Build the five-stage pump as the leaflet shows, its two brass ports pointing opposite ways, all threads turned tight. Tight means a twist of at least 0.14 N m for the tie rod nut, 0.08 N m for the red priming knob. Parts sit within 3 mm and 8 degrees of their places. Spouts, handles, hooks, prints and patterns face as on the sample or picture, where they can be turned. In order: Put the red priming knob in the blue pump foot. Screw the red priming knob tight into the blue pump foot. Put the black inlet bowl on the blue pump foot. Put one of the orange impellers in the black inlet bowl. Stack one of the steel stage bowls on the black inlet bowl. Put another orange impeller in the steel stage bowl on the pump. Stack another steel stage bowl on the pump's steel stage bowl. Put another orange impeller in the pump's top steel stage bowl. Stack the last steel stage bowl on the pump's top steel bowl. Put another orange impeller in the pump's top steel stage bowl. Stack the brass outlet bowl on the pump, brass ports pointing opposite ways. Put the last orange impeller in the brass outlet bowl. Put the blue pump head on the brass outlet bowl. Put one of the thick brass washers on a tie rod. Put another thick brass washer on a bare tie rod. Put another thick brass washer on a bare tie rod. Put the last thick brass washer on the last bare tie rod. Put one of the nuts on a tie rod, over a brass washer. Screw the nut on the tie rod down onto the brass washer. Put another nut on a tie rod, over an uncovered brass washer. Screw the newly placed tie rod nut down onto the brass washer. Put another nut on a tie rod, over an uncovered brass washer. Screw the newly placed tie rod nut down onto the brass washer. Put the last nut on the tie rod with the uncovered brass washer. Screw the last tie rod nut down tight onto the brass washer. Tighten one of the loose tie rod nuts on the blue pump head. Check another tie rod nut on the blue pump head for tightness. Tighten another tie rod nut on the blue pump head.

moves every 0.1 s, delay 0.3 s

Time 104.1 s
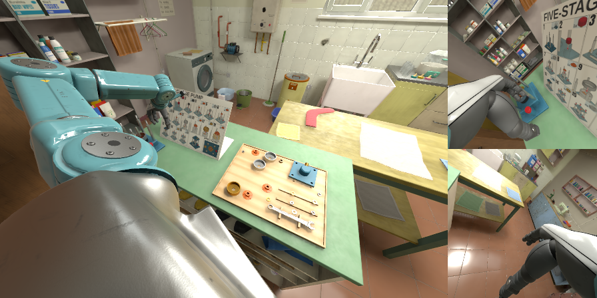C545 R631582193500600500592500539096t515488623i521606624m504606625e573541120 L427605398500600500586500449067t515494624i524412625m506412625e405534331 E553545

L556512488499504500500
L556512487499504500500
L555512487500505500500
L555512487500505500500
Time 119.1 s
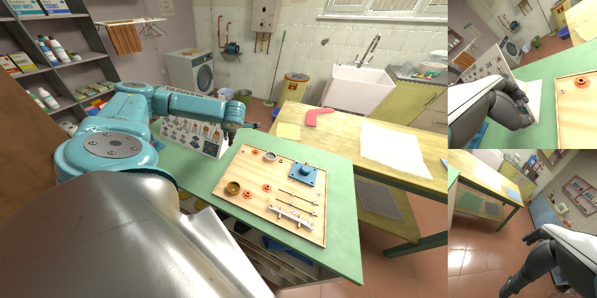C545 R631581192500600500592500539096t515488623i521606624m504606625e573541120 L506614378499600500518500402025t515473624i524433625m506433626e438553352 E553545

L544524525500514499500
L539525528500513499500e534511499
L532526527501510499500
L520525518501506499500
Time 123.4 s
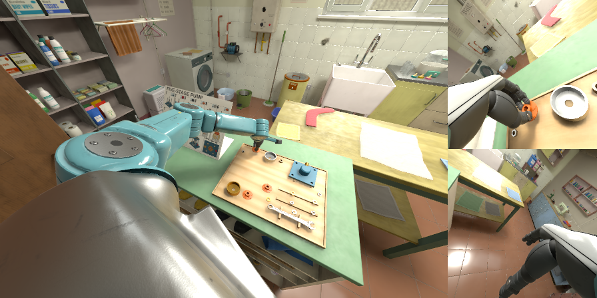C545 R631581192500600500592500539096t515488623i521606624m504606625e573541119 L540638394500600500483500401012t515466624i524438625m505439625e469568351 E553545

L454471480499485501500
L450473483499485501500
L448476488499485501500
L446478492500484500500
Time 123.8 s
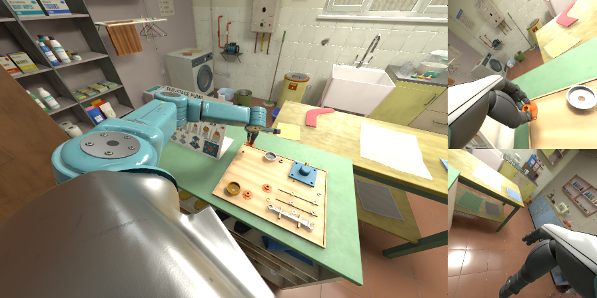C545 R631582193500600500592500539096t515488623i521606624m504606625e573541120 L528622388501600501498501400012t515466624i524438625m505439625e457560354 E553545

L445480497500485500500
L444482501499485501500
L443485505499485501500
L443487508499485501500
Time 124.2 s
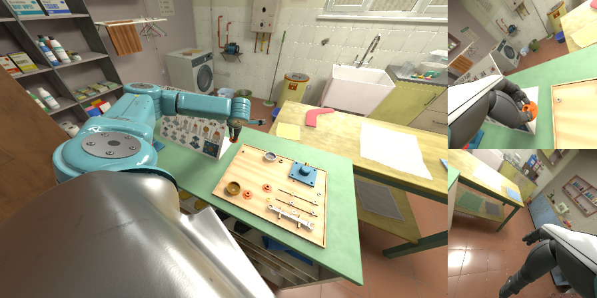C545 R631582193500600500592500539096t515488623i521606624m504606625e573541120 L506612383501600501520501402012t515466624i524438625m505439625e441554352 E553545

L443490511499486501500
L444491513500487500500
L444492515500487500500e470484478
L444493515500487501500e475488479
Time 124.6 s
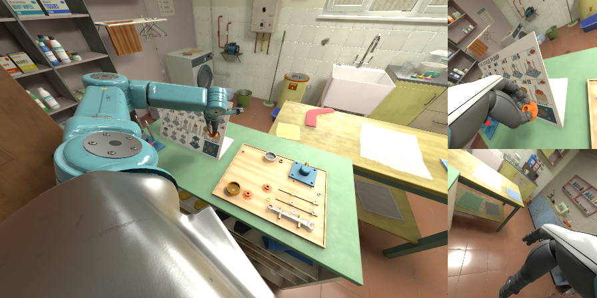C545 R631582193500600500592500539096t515488623i521606624m504606625e573541120 L482605386500600500540500408012t515466624i524438625m505439625e424545346 E553545

L445494515500488501500
L444494514500488500500
L443494514500488500500
L443495513500489500500
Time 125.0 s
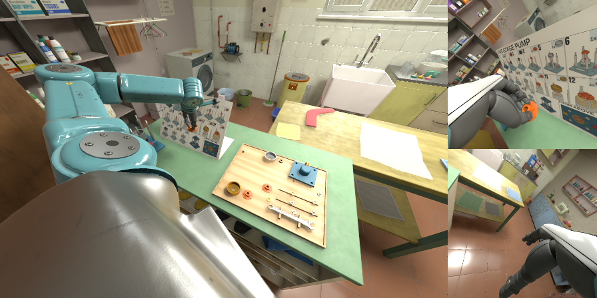C545 R631582193500600500592500539096t515488623i521606624m504606625e573542120 L458602392500600500557500418012t515466624i524438625m505439625e411538337 E553545

L444496513500490501500
L444496513500490501500
L444496513500490500500e492499489
L443496512501490500500
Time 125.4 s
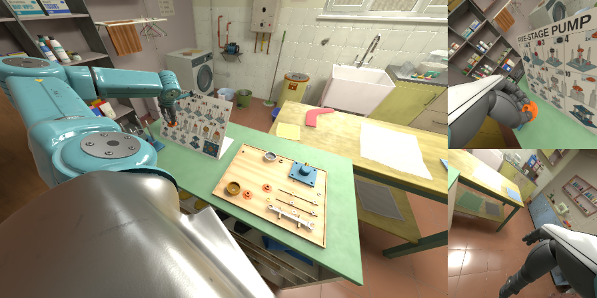C545 R631582193500600500592500539096t515488623i521606624m504606625e573541120 L434600397500600499570499428012t515466624i524438625m505439625e404533329 E553545

L443497512501490500500
L443498511500491501500
L445498511500492501500
L449499510500492501500
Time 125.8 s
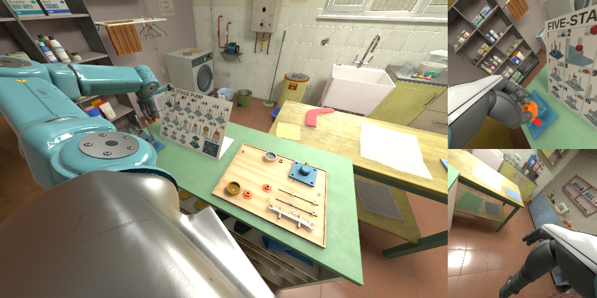C545 R631582192500600500592500539096t515488623i521606624m504606625e573541120 L410598403500600499579499439012t515466624i524438625m505439625e400531323 E553545

L464506507500495500500
L482513504501497500500
L494510502
L499504500
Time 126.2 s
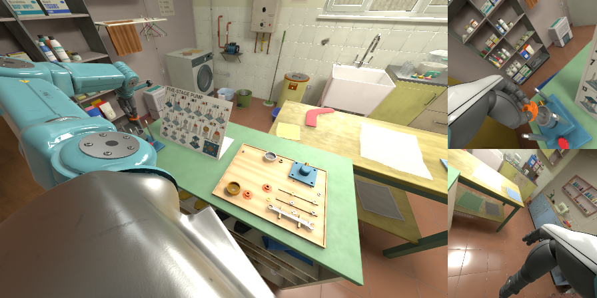C545 R631582192500600500592500539096t515488623i521606624m504606625e573541120 L388598407500600499586499449012t515466624i524438625m505439625e400532323 E553545

hold
hold
Li498508497m501504498
hold
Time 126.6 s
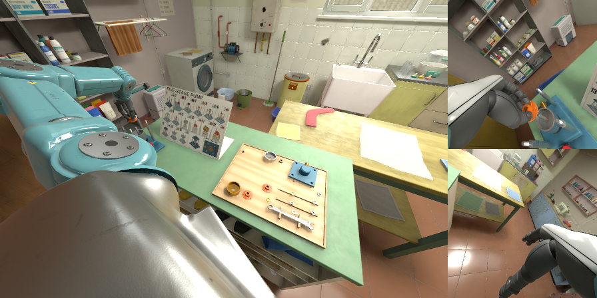C545 R631582192500600500592500539096t515488623i521606624m504606625e573541120 L385601408500600500587500451012t515466624i524438625m505439625e401533325 E553545

L500500500
hold
Lt502490497i498507498m500504498
Lt502492498i498505499m500503499
L500502500
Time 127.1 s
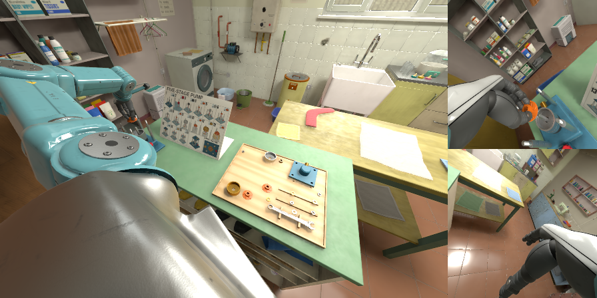C545 R631582192500600500592500539096t515488623i521606624m504606625e573541120 L385601408500600500587500451012t515466624i524439625m506439625e401533325 E553545

L500509500500497500500i499506498
L500516500500494500500
L500520500500494500500
L500520499500496500500
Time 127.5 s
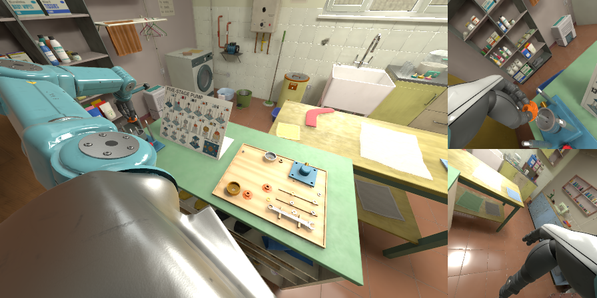C545 R631582192500600500592500539096t515488623i521606624m504606625e573541120 L385602408500600500587500451013t515467624i523438625m507439625e401533325 E553545

L500515500500498500500
L500510500
L500509500
L500510500
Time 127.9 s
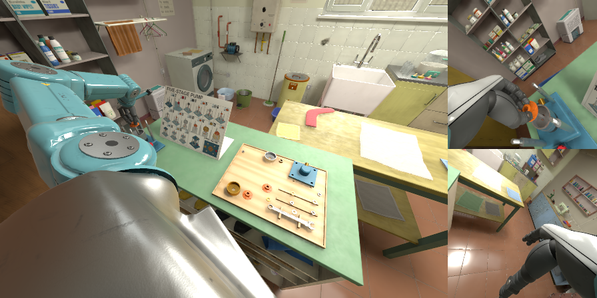C545 R631582192500600500592500539096t515488623i521606624m504606625e573541119 L385609407500600500590500457013t515467624i524438625m507439625e403535328 E553545

L499515500
L500520500
L500522500
L500519500
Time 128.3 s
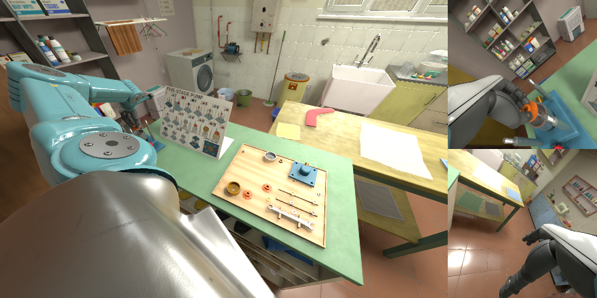C545 R631582192500600500592500539096t515488623i521606624m504606625e573541120 L385614407500600500591500458013t515467624i524438625m507439625e404536329 E553545

L500511500
hold
hold
hold
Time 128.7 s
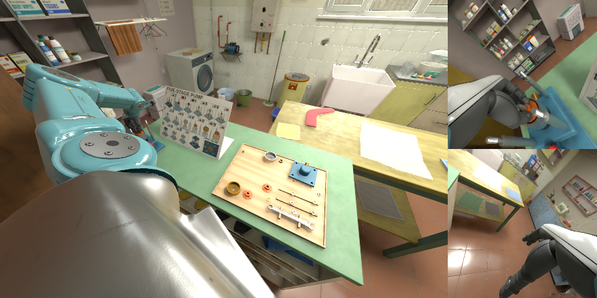C545 R631582192500600500592500539096t515488623i521606624m504606625e573541119 L385622408500600500591500458013t515467624i524438625m507439625e407539332 E553545

L500500500t501496499i499503499m500501499
Lt501500500i500501500m500501500
Lt500501500i500499500m500499500
Lt500502500i500498500m500498500
Lt500502500i500498500m500497500
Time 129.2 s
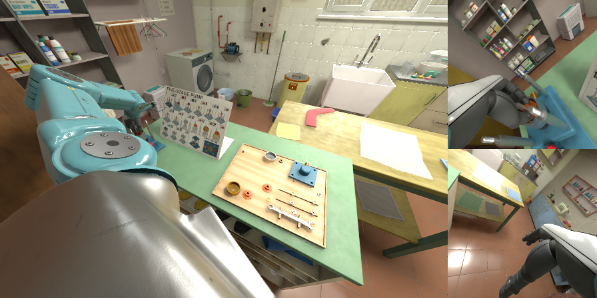C545 R631582192500600500592500539096t515488623i521606624m504606625e573541120 L385623408500600500591500458013t515467624i524438625m507439625e407539333 E553545

hold
hold
Lt500501500m500499500
hold
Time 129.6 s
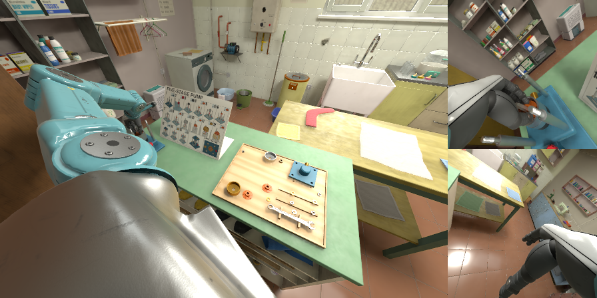C545 R631582192500600500592500539096t515488623i521606624m504606625e573541120 L385623407500600500591500458018t515469624i524436625m507437625e407539333 E553545

hold
L500488500t500506500i500495500m500494500
L500474500t500512500i500489500m500487500
L500459500t500516500i500484500m500484500e488491485
L503450499t500518500i500482500m500482500
L514454496500502500500t500514500i500486500
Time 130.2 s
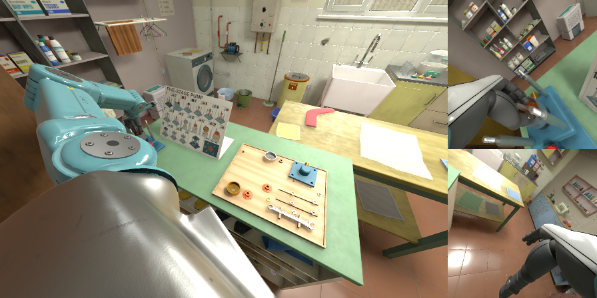C545 R631582192500600500592500539096t515488623i521606624m504606625e573541119 L385621407500600500591500458022t515471624i524435625m507434625e406538332 E553545

L528465492500505500500
L542483488500507500500
L551499486499508500500
L556507485499509499500
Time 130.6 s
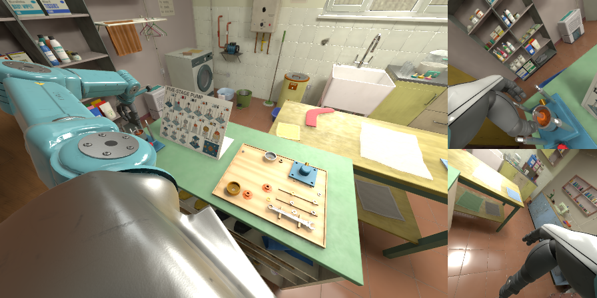C545 R631581192500600500592500539096t515488623i521606624m504606625e573541120 L387603407500600500590500457060t515490624i524415625m507415625e402533326 E553545

L556508485500509499500
L556508485500508500500
L556508486499509500500e507509512
L556509487499509499500
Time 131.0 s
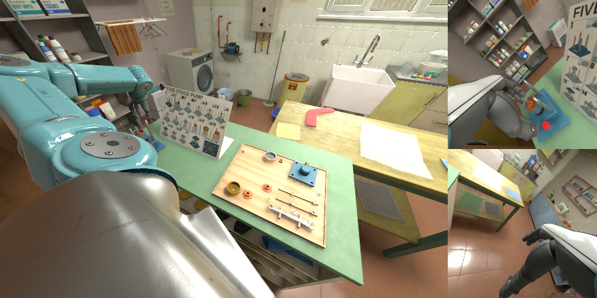C545 R631581192500600500592500539096t515488623i521606624m504606625e573541120 L407599401500600500585500447066t515494624i524412625m507413625e400531323 E553545

L556509487500509499500
L555509487500509500500
L556509488499509500500
L556509489499509500500
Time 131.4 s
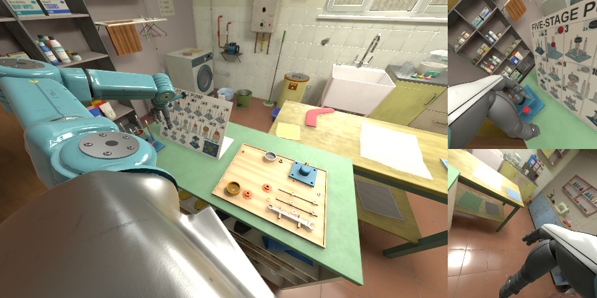C545 R631582193500600500592500539096t515488623i521606624m504606625e573541120 L431603395500600500577500436066t515494624i524412625m507413625e403533327 E553545

L556510489500509499500
L556510489500509499500
L556510490500509500500
L556510491500509500500
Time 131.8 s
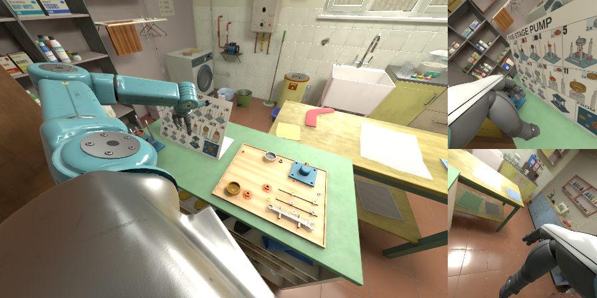C545 R631582192500600500592500539096t515488623i521606624m504606625e573541120 L455607390499600500568500427066t515494624i524412625m507413625e411538337 E553545

L556511492500509500500
L556511493500509500500
L557511494500509500500
L557511495500509499500e545516512
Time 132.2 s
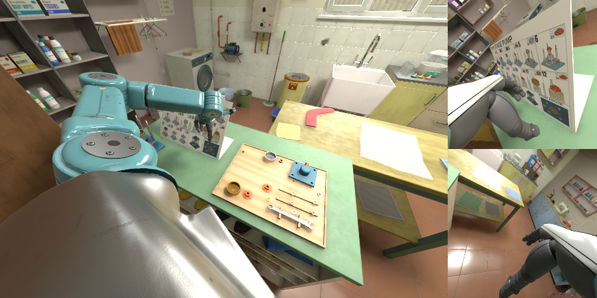C545 R631582192500600500592500539096t515488623i521606624m504606625e573541120 L479611386500600500558500418066t515494624i524412625m507413625e425546346 E553545

L556512495500510499500e545513509
L556512496500510500500
L556513497500509500500
L556514499500509500500
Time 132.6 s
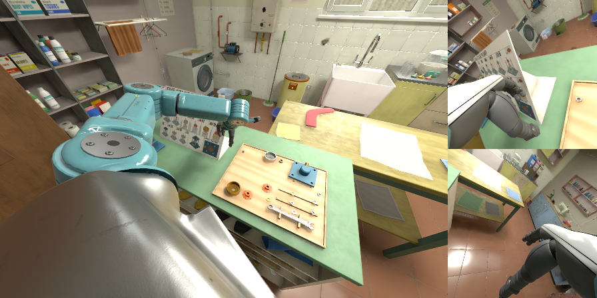C545 R631582192500600500592500539096t515488623i521606624m504606625e573541120 L503616383500600500547500412066t515494624i524412625m507413625e443554353 E553545

L556514500500509499500
L556515502500509499500
L555515503501509499500e548508489
L552517504501509499500e547505487
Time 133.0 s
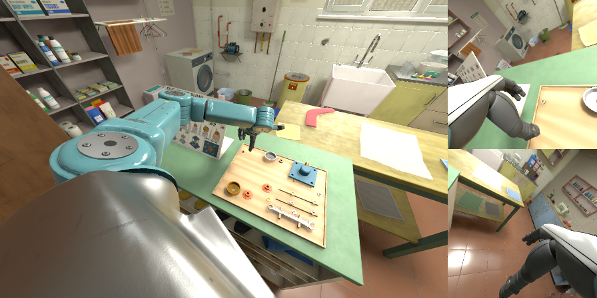C545 R631582192500600499592500539096t515488623i521606624m504606625e573541120 L526621382499600499534500406066t515494624i524412625m507413625e463560354 E553545

L547519505501508499500e544508483
L530522504500505500500e530512484
L513522503e515510489
L502515502
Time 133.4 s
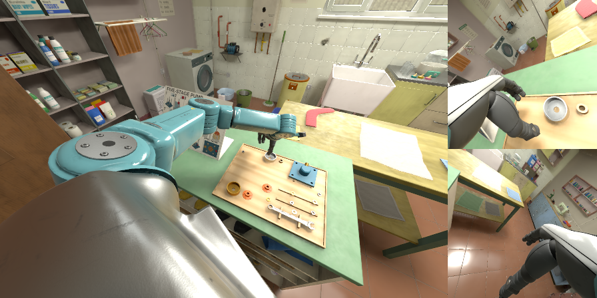C545 R631582193500600500592500539096t515488623i521606624m504606625e573541120 L550628383499600499522500402066t515494624i524412625m507413625e484564350 E553545

L500506501501500499500
hold
hold
hold
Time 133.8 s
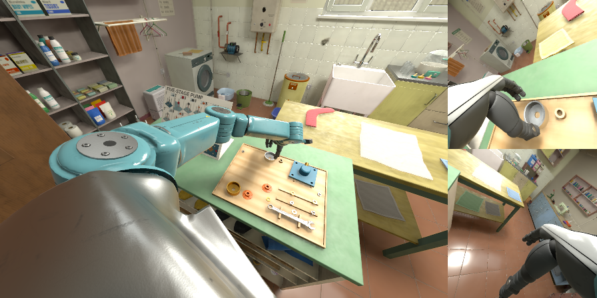C545 R631581192500600500592500539096t515488623i521606624m504606625e573541120 L558636384499600499517499401067t515494624i524412625m507413625e493568345 E553545

hold
hold
L500509500500501500500
L499518501
L499521500
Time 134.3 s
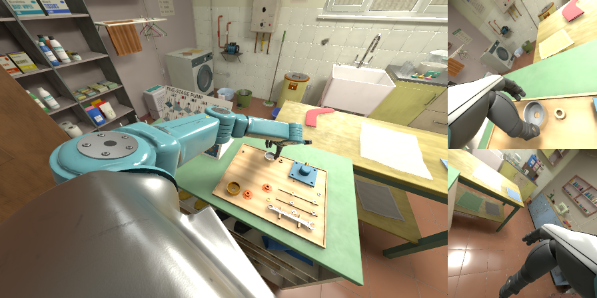C545 R631581192500600500592500539096t515488623i521606624m504606625e573541120 L558636384500600500517500401067t515494624i524412625m507413625e493568345 E553545

L500516500500500499500
L500509500
hold
L500501500
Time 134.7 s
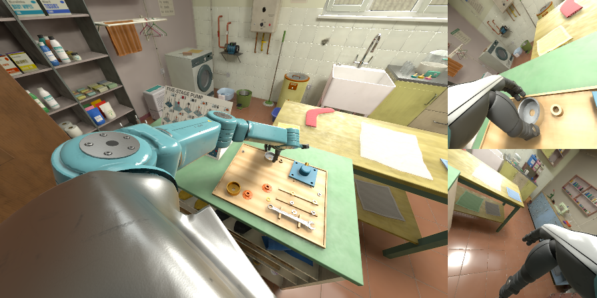C545 R631581192500600500592500539096t515488623i521606624m504606625e573541119 L558643384500600500516500401067t515494624i524412625m507413625e494571343 E553545

hold
hold
hold
hold
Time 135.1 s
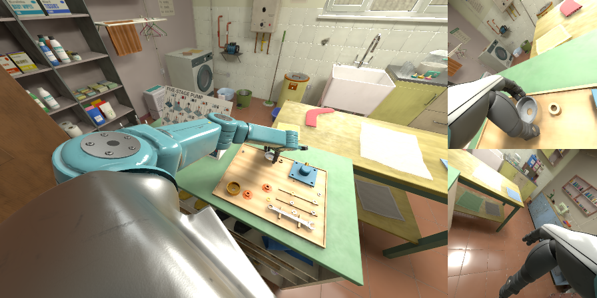C545 R631581192500600500592500539096t515488623i521606624m504606625e573541120 L558644384500600500516500401067t515494624i524412625m507413625e494572342 E553545

Lt500494500i500505500m500505500
hold
Lt500494500i500505500
Lt500499500i500505500m500505500
Lt500501500i500505500
Lt500501500i500505500m500505500
Lt500494500i500501500m500501500
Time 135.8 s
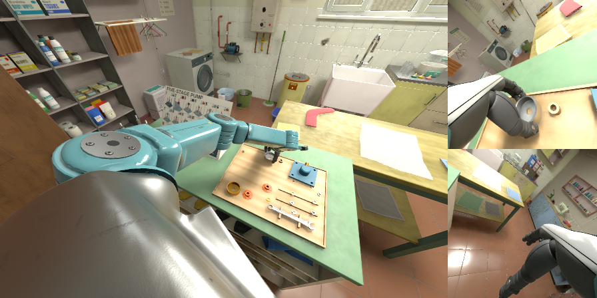C545 R631581192500600500592500539096t515488623i521606624m504606625e573541120 L558644384500600500516500401057t515490624i524417625m507417625e494572342 E553545

Lt501488500i500502500m500501500
Lt501483499i499504500m500503500
Lm500504499
Li499508499m500507499
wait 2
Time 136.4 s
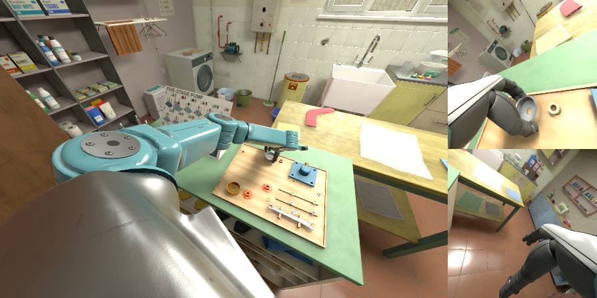C545 R631581192500600500592500539096t515488623i521606624m504606625e573541120 L558644384500600500516500401054t515488625i524419626m507419625e494572342 E553545

L500488500
L498474500
L490462499500499500500
L478458497500497500500e473479519
L464465496500494500500e463481519
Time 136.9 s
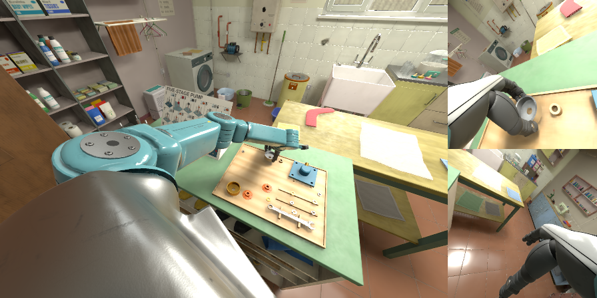C545 R631581192500600500592500539096t515488623i521606624m504606625e573541119 L558641384500600500516500401053t515488625i524419625m507419625e494571343 E553545

L451477496499492500500e455487517
L444484496499492501500e451491513
L443485497499492501500e451490509
L443485499500491501500e452488506
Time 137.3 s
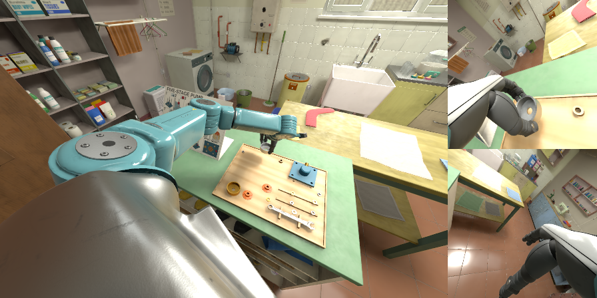C545 R631582193500600500592500539096t515488623i521606624m504606625e573541120 L547627383501600501522500402053t515488625i524419625m507419625e482564350 E553545

L443486500500491500500e453486503
L443487502499491500500
L443487503499491500500
L443487504500491501500
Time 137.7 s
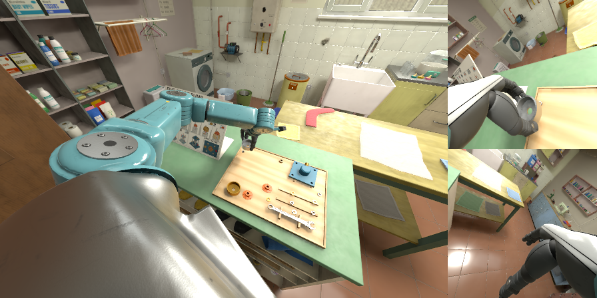C545 R631581192500600500592500539096t515488623i521606624m504606625e573541120 L523620382500600501533500406053t515488625i524419625m507419625e462559354 E553545

L444488505500492501500
L444488506499492501500
L444488507499492500500
L443489507500491500500
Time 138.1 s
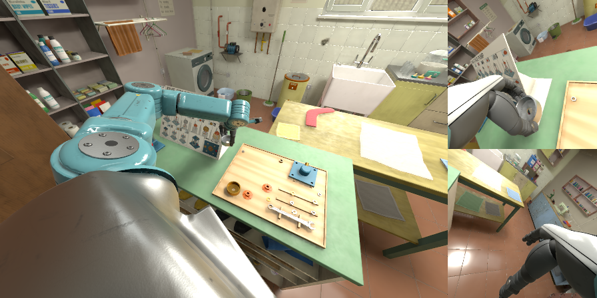C545 R631581192500600500592500539096t515488623i521606624m504606625e573541119 L499615383500600500545500411053t515488625i524419625m507419625e441553353 E553545

L444490508500491501500
L445490509500492501500
L444490510500492500500
L444490511500491500500
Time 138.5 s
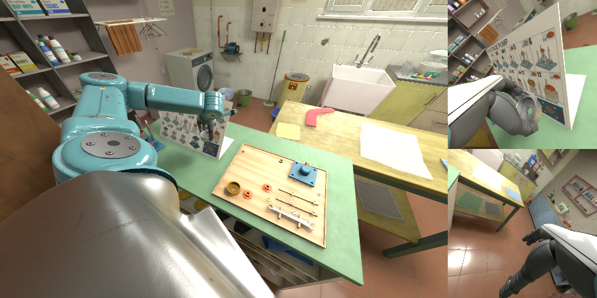C545 R631581192500600500592500539096t515488623i521606624m504606625e573541119 L475610386501600500556500417053t515488625i524419625m507419625e423545345 E553545

L444490511500491501500e475486475
L445490512500492501500
L445491513500492500500
L444491513500492500500
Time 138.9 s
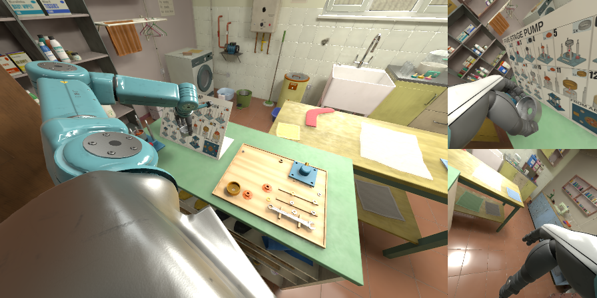C545 R631581192500600500592500539096t515488623i521606624m504606625e573541120 L451606391500600500566500425053t515488625i524419625m507419625e410537335 E553545

L444491513500492500500
L445491514500492501500
L445492514501492501500
L445492515501492500500e495501493
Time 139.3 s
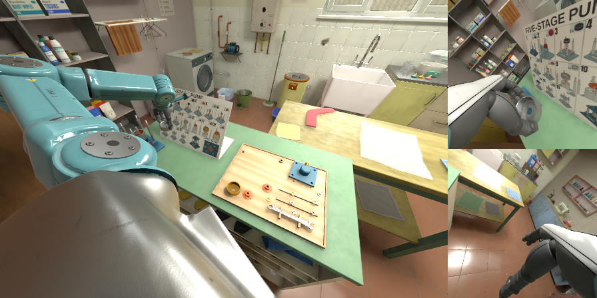C545 R631582192500600500592500539096t515488623i521606624m504606625e573541119 L427602396500600500574499433053t515488625i524419625m507419625e402532326 E553545

L445492515500492500500
L447492515500492500500
L451494514501492501500
L464502510501494501500
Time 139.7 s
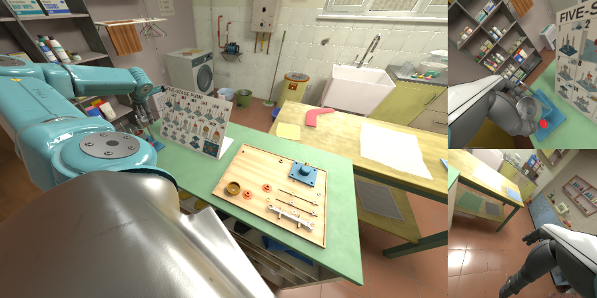C545 R631582192500600500592500539096t515488623i521606624m504606625e573541120 L404599402500600500582500442053t515488625i524419625m507419625e399530322 E553545

L479510505
L492509503t499486498
hold
L500500500500499500500
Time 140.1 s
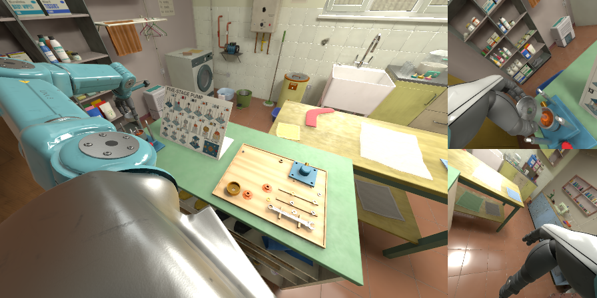C545 R631582192500600500592500539096t515488623i521606624m504606625e573541119 L386599407500600500587500450053t515488625i524419625m507419625e400532323 E553545

hold
hold
hold
Lt502486499i500507500
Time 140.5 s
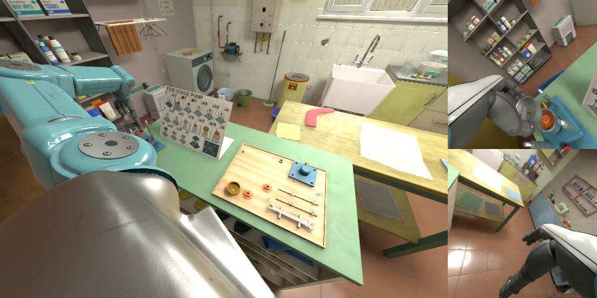C545 R631582192500600500592500539096t515488623i521606624m504606625e573541120 L384601408500600500587500451053t514488624i524420625m507419625e401533324 E553545

hold
hold
L501509500
L501519500499501501500
L501522500
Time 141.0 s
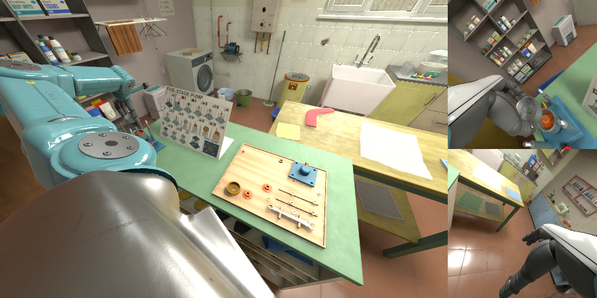C545 R631582192500600500592500539096t515488623i521606624m504606625e573541120 L385601408500600500587500451053t515488624i524419626m507419625e401533324 E553545

L501520500499500500500
L501518500
L500518500
L499518500
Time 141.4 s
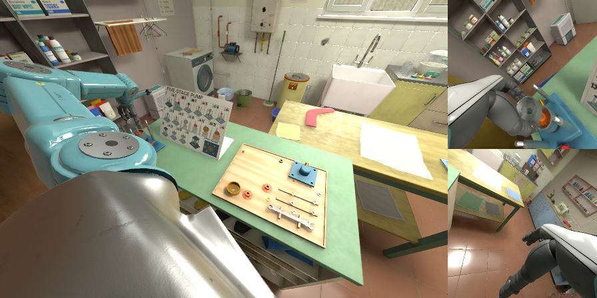C545 R631582192500600500592500539096t515488623i521606624m504606625e573541119 L385608407499600499587500450053t515488625i524419626m507419625e402534326 E553545

L500519500
L500515500
L500511500
hold
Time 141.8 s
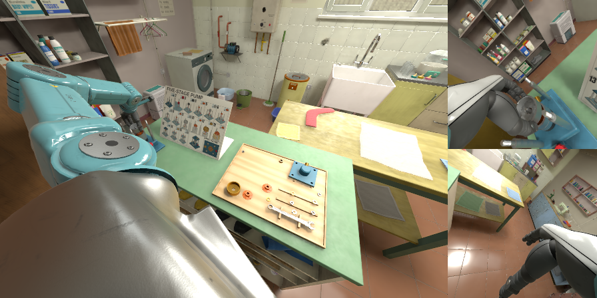C545 R631582192500600500592500539096t515488623i521606624m504606625e573541119 L385616408500600498587499451053t515488625i524419626m507419625e404536329 E553545

hold
hold
L500500500t501489499i499505499m499505499
Lt500496500i500502500m500502500
